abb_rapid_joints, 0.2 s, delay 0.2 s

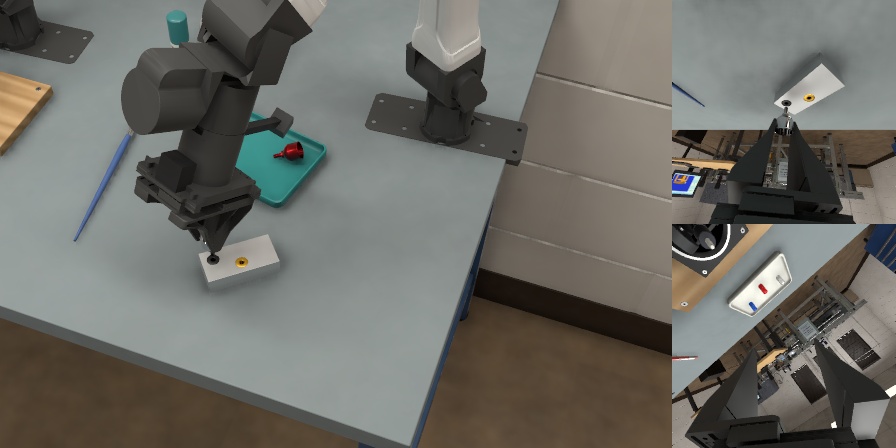R joints -29 -50 147 33 61 11, 284 -321 131, 82 10 -56, 21 86 46, 75. L joints 35 5 115 33 95 9, 355 101 60, 42 -19 -89, 42 91 0, 21. Camera 879 374 802, -61 -16 -78, -28 96 2
T_ROB_R: MoveAbsJ [-29.3,-50.5,147.2,33.2,60.5,11.5], vmax, fine, tool0;
T_ROB_R: g_MoveTo 75.0;
T_ROB_L: MoveAbsJ [35.2,4.8,115.4,32.8,94.7,8.9], vmax, fine, tool0;
T_ROB_L: g_MoveTo 20.9;

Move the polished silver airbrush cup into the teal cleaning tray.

T_ROB_L: MoveAbsJ [35.2,3.9,113.0,36.2,94.7,8.9], vmax, fine, tool0;
T_ROB_L: g_MoveTo 18.4;
